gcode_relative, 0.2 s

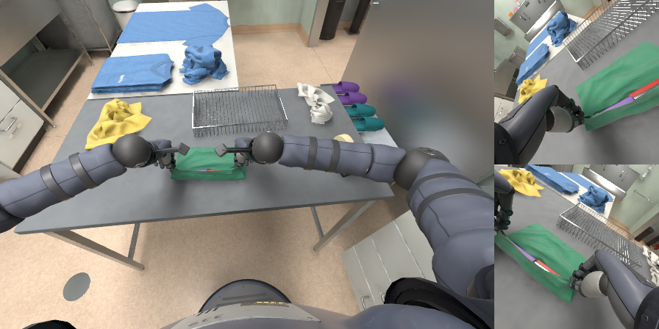R 519 -19 889, -2 21 -98, 99 11 0, 0, tips 15 42 125, 20 53 126, 4 47 125, -13 47 121, -28 49 109. L 533 197 890, -2 0 -100, -100 0 2, 0, tips 15 -40 125, 22 -51 126, 4 -49 126, -13 -47 121, -28 -49 109. Base. Head -6 54. Camera 123 -7 1437, 58 -6 -81, -10 -99 0

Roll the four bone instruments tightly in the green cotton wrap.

T1 G91 G1 X4.5 Y0.7 Z-3.8
T2 G91 G1 X3.1 Y-0.1 Z-3.8
